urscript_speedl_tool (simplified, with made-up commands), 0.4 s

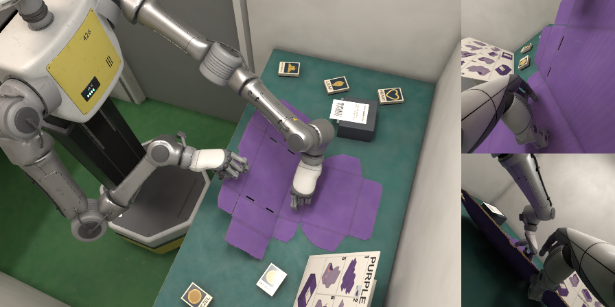R -119 1052 500, 51 83 -21, 84 -53 -4, 27, tips 15 21 123, 16 82 124, 7 47 81, -11 43 72. L 62 1172 473, 0 100 0, 34 0 94, 43, tips 12 -10 131, 16 -92 132, 7 -47 80, -11 -44 72. Base. Camera 1188, -12 87 47, 99 13 0

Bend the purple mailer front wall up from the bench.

right: speedl(in_tool([0.034, -0.146, 0.069, -0.34, -0.10, -0.09]), a=5)
right: rq_move(186)
right: set_thumb([0.000, -0.004, 0.000])
right: set_index([0.000, 0.000, 0.000])
right: set_middle([0.000, 0.000, 0.000])
right: set_ring([0.000, 0.000, 0.000])
left: speedl(in_tool([0.013, 0.016, -0.073, -0.01, 0.01, -0.04]), a=5)
left: rq_move(144)
left: set_thumb([0.000, 0.000, 0.000])
left: set_index([0.003, 0.001, 0.002])
left: set_middle([0.000, 0.000, 0.000])
left: set_ring([0.000, 0.000, 0.000])
set_base([0.000, 0.000, 0.000])
